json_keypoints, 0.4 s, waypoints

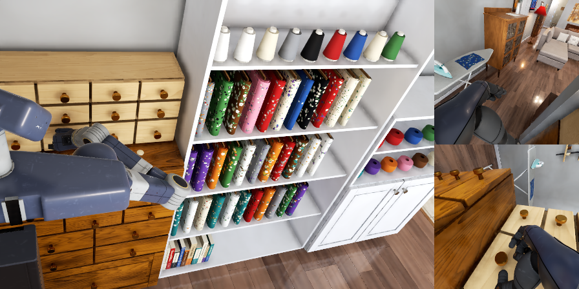R 492 -170 1166, 72 -18 -67, 9 98 -17, 28, tips 16 17 107, 16 77 108, 6 44 75, -10 40 66, -21 39 59. L 382 384 1473, 45 -52 -73, -68 -72 9, 96, tips 15 12 123, 21 -106 124, 4 -106 125, -13 -107 122, -28 -104 102. Camera -612 -112 2270, 63 -38 -68, -32 -92 21
{"right": {"points": [406.3, -148.0, 1246.7, 490.0, -193.3, 1169.8, 494.5, -146.0, 1161.9], "thumb": [15.8, 17.1, 106.6], "index": [16.2, 76.7, 107.5], "middle": [6.1, 43.7, 74.6], "ring": [-10.0, 39.9, 65.8], "little": [-21.4, 38.9, 59.1]}, "left": {"points": [327.8, 446.2, 1560.3, 342.3, 342.2, 1478.2, 421.6, 426.2, 1467.7], "thumb": [15.0, 12.0, 123.1], "index": [21.1, -105.7, 124.2], "middle": [4.0, -106.2, 125.3], "ring": [-12.6, -106.9, 121.5], "little": [-28.2, -104.4, 102.2]}}

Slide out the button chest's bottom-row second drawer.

{"right": {"points": [420.3, -147.5, 1227.9, 510.5, -188.1, 1155.9, 511.0, -140.9, 1146.0], "thumb": [15.8, 17.6, 106.4], "index": [16.1, 76.9, 107.5], "middle": [6.1, 43.7, 74.7], "ring": [-10.2, 40.1, 66.3], "little": [-21.0, 38.9, 59.6]}, "left": {"points": [327.9, 446.1, 1560.3, 342.4, 342.1, 1478.2, 421.7, 426.1, 1467.8]}}
